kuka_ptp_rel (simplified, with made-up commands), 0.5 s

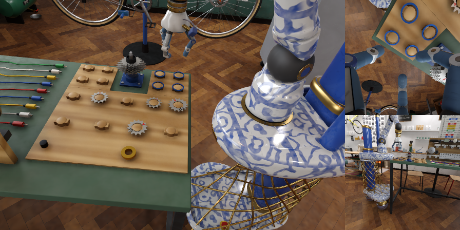R joints -18 22 -69 122 27 53 -64, 332 -236 976, 1 0 -100, 100 -5 1, 58, tips 0 -44 145, 29 17 134, -29 17 135. Torso joints 531. Base. Camera 460 484 1401, -15 -69 -71, -99 13 8

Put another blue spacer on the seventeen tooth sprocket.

PTP_REL {A1 8.57, A2 3.31, A3 6.95, A4 7.20, A5 7.96, A6 -9.31, A7 -4.54}
GRIP(49.1)
SET_thumb({thumb_x 0.0, thumb_y 6.0, thumb_z -5.9})
SET_index({index_x -2.7, index_y -1.3, index_z -2.6})
SET_middle({middle_x 2.8, middle_y -0.9, middle_z -3.5})
